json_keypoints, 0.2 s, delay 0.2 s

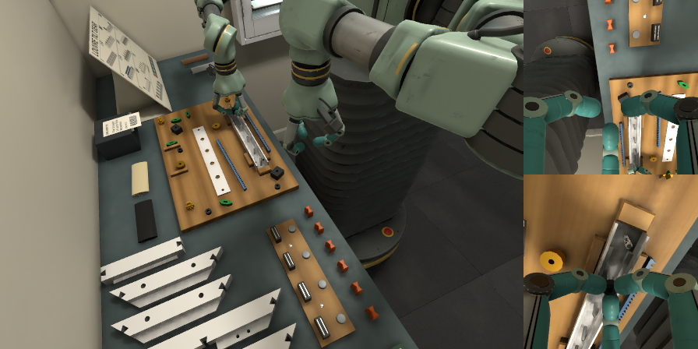R 399 -161 814, 0 0 -100, -99 15 0, 10, tips 0 -14 132, 11 6 132, -11 6 132. L 343 207 970, 0 0 -100, 91 42 0, 24, tips 0 20 133, 17 -10 133, -17 -10 133. Base. Camera 550 561 1368, -18 -62 -77, -92 38 -8
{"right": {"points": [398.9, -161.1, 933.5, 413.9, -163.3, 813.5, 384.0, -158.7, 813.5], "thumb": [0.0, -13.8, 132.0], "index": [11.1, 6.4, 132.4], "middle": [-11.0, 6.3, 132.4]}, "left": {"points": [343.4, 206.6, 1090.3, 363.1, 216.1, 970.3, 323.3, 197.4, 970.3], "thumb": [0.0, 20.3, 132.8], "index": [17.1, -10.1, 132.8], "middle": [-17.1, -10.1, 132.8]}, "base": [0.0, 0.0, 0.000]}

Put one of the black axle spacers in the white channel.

{"right": {"points": [398.8, -159.7, 930.8, 409.6, -160.9, 810.8, 389.8, -157.9, 810.7], "thumb": [0.0, -11.9, 130.4], "index": [7.7, 4.7, 129.7], "middle": [-7.6, 4.6, 129.7]}, "left": {"points": [343.5, 206.6, 1090.3, 363.3, 216.1, 970.3, 323.2, 197.4, 970.4], "thumb": [0.0, 20.0, 132.3], "index": [17.9, -9.9, 132.5], "middle": [-17.9, -9.9, 132.5]}, "base": [0.1, 0.1, 0.000]}
